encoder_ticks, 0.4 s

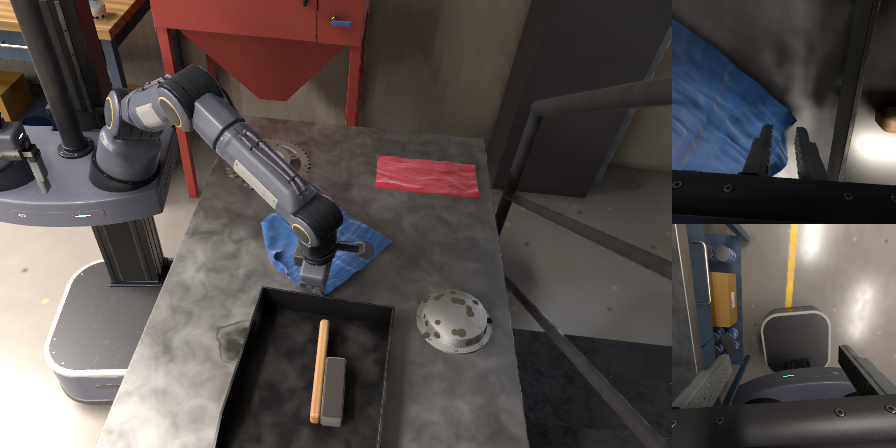R joints -42 30 8 82 -17 84 54, 373 59 244, 0 0 -100, 0 -100 0, 110. L joints 25 47 -33 54 -1 75 30, 433 611 40, -20 5 -98, 95 -25 -21, 22. Torso joints 518. Camera 1137 570 903, -71 7 -70, 5 100 4
1568,2395,2138,2980,1855,3002,2659,110,2332,2578,1667,2667,2042,2899,2389,22,518

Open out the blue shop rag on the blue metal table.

1568,2395,2138,2979,1855,3002,2659,110,2302,2443,1683,2819,1994,2847,2238,22,518
